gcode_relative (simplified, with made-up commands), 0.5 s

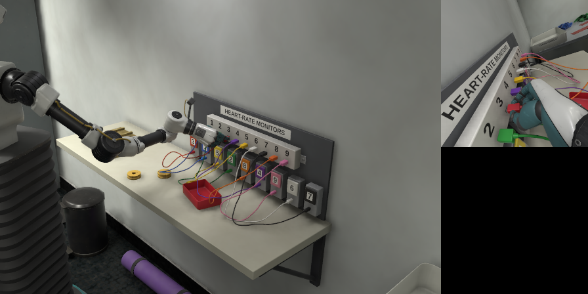R 472 -733 1061, 76 -46 -45, -53 -85 -3, 2, tips 10 37 122, 15 63 126, 7 45 62, -10 44 55, -22 42 51. Base. Camera -1237 -1391 1829, 85 34 -41, 37 -93 1

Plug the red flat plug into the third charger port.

G91 G1 X-1.0 Y-2.3 Z0.2 A0.1 B0.0 C-0.1 S0.0
